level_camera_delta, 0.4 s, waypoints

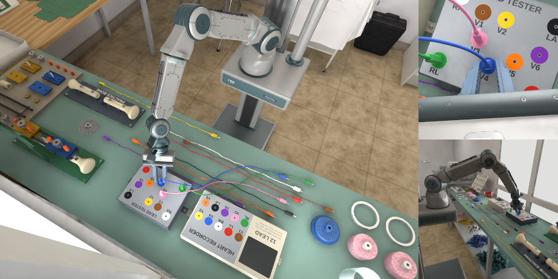R -150 880 340, -2 84 -54, -100 1 5, 22. Base. Camera 958, 4 86 51, 100 -5 0

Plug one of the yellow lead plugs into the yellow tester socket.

R502480512500499500500 B500500501
